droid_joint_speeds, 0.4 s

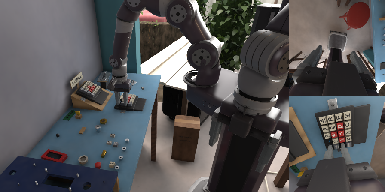R joints 71 35 29 100 0 17 76, 179 -527 40, 0 1 -100, -55 83 1, 28. L joints -26 -1 22 114 0 45 26, 332 55 250, 0 0 -100, 0 -100 0, 94. Torso joints 743. Base. Camera 690 123 585, -61 -59 -53, -69 72 -1

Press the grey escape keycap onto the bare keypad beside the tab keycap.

[0.15, -0.03, -0.10, -0.09, 0.03, 0.21, -1.28, 0.70, 0.00, 0.00, 0.00, 0.00, 0.00, 0.00, 0.00, 0.00, 0.000, 0.000, 0.000, 0.000]
